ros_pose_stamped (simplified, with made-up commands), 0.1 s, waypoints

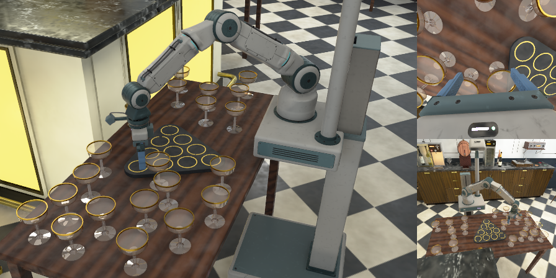R 498 449 163, 0 0 -100, 49 -87 0, 106. Base. Camera -89 1542 1015, 26 -80 -54, -95 -31 1
pose: {position: {x: 0.4980, y: 0.4487, z: 0.1626}, orientation: {x: -0.968, y: -0.252, z: -0.001, w: 0.001}}
gripper: {position: 0.1060}
base: {forward: 0.0000, left: 0.0000, turn_left: 0.000}

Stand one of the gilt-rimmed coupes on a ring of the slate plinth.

pose: {position: {x: 0.4938, y: 0.4394, z: 0.1758}, orientation: {x: -0.968, y: -0.252, z: -0.001, w: 0.002}}
base: {forward: -0.0002, left: 0.0000, turn_left: 0.001}
